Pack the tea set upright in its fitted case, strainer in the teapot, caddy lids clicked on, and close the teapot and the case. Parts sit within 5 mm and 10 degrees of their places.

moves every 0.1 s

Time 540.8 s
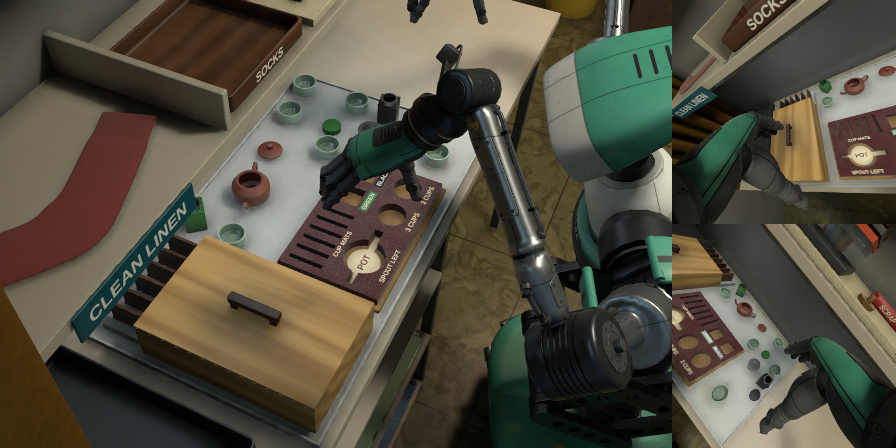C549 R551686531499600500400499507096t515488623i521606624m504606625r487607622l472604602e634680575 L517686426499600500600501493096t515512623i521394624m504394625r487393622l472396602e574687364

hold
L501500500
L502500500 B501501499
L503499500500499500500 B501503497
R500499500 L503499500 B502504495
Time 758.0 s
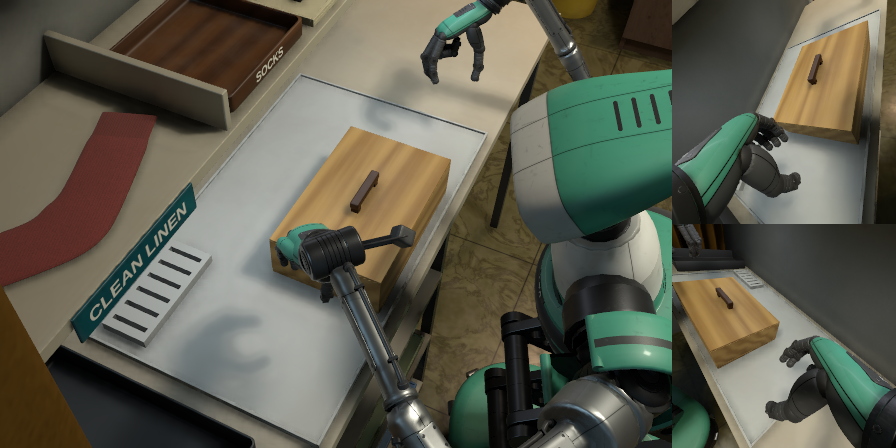C549 R558723539501593463400499493062t515508624i523585625m507585625r490540566l479539560e632743540 L498724418498600502532503405049t515486624i521421625m504421625r488420621l472418609e542696322

L484500456499517499500
L485502461499515499500e505507492
L489502469498513499500e503505495
L494501481499508500500e501503498
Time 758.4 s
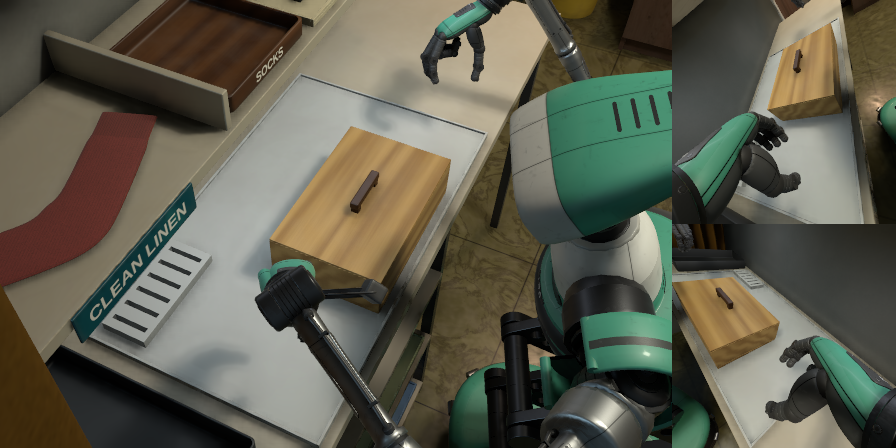C549 R558723539501593463400499493062t515508624i523585625m507585625r490540566l479539560e632743540 L492724400499600501509501400049t515486624i521421625m504421625r488420621l472418609e544700317

hold
hold
hold
hold
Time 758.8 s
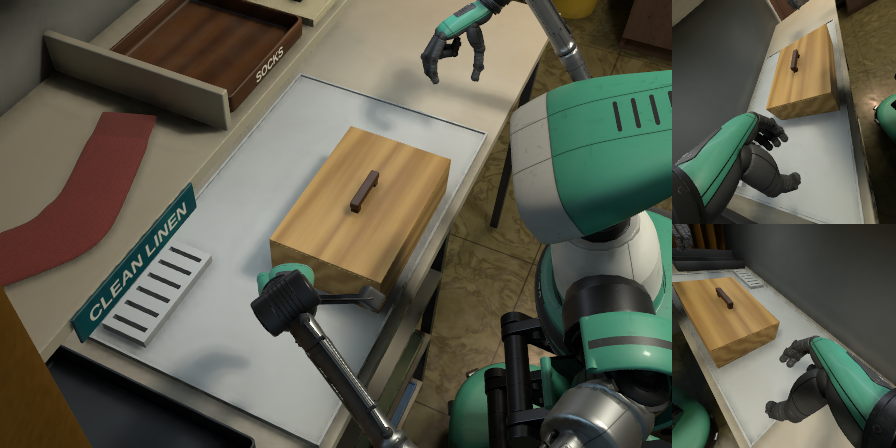C549 R558723539501593463400499493062t515508624i523585625m507585625r490540566l479539560e632743540 L492724400499600501508501400049t515486624i521421625m504421625r488420621l472418609e544701317

hold
hold
hold
hold
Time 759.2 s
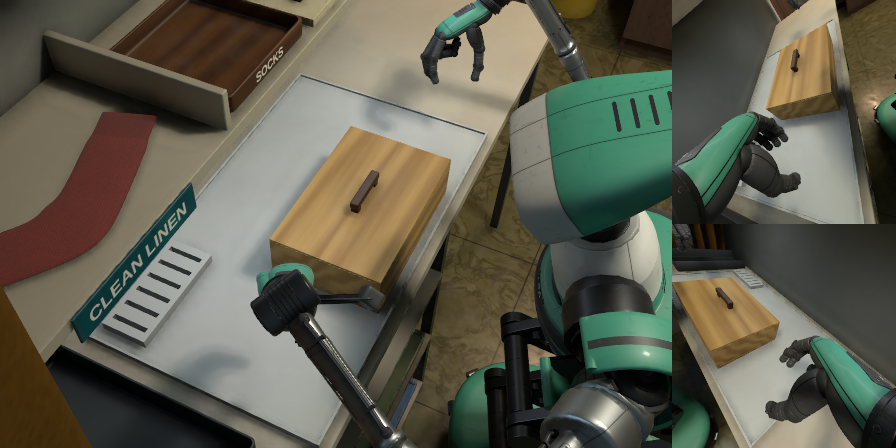C549 R558723539501593463400499493062t515508624i523585625m507585625r490540566l479539560e632743540 L492724400499600501508501400049t515486624i521421625m504421625r488420621l472418609e544701317

hold
hold
hold
hold
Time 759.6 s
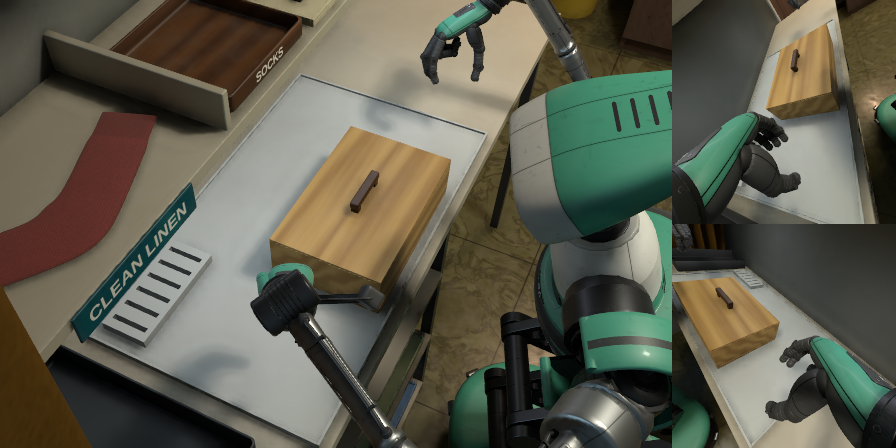C549 R558723539501593463400499493062t515508624i523585625m507585625r490540566l479539560e632743540 L492724400499600501508501400049t515486624i521421625m504421625r488420621l472418609e544701317

done
